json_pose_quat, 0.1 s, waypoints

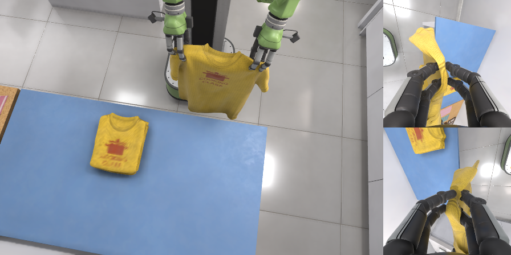R 510 -10 1149, 45 12 -89, -89 13 -44, 0, tips 20 10 139, 18 19 152, -18 6 147, -18 -7 149. L 511 251 1149, 45 -12 -88, 89 11 44, 0, tips 18 1 147, 18 -13 148, -18 -7 149, -18 6 146. Base. Camera 1018 123 2000, -30 -6 -95, -16 99 -1
{"right": {"position": [0.510, -0.010, 1.149], "rotation": [0.213, -0.652, 0.719, -0.109], "gripper": 0.000, "thumb": [0.020, 0.010, 0.139], "index": [0.018, 0.019, 0.152], "middle": [-0.018, 0.006, 0.147], "ring": [-0.018, -0.007, 0.149]}, "left": {"position": [0.511, 0.251, 1.149], "rotation": [0.214, 0.657, 0.715, 0.109], "gripper": 0.000, "thumb": [0.018, 0.001, 0.147], "index": [0.018, -0.013, 0.148], "middle": [-0.018, -0.007, 0.149], "ring": [-0.018, 0.006, 0.146]}, "base": [0.000, 0.000, 0.000]}

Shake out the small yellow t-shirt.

{"right": {"position": [0.509, -0.010, 1.149], "rotation": [0.215, -0.653, 0.718, -0.111], "thumb": [0.018, 0.018, 0.135], "index": [0.018, -0.031, 0.121], "middle": [-0.018, -0.030, 0.124], "ring": [-0.018, 0.031, 0.123]}, "left": {"rotation": [0.216, 0.656, 0.715, 0.111], "thumb": [0.018, -0.023, 0.131], "index": [0.018, 0.026, 0.124], "middle": [-0.018, 0.033, 0.122], "ring": [-0.018, -0.026, 0.125]}}
